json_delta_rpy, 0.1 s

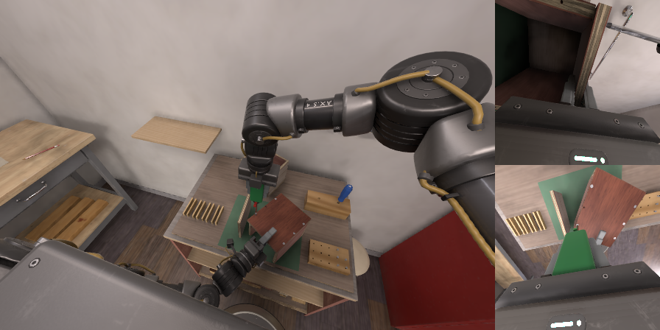R 460 98 321, 1 1 -100, 2 -100 -1, 42. L 414 22 161, 87 -49 0, 0 0 100, 11. Base. Camera 123 24 805, 66 21 -72, 30 -95 0

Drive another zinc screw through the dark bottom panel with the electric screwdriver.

{"right": {"position": {"x": 0.6, "y": 0.4, "z": -0.4}, "grip": 0.29}, "left": {"grip": 0.00}}
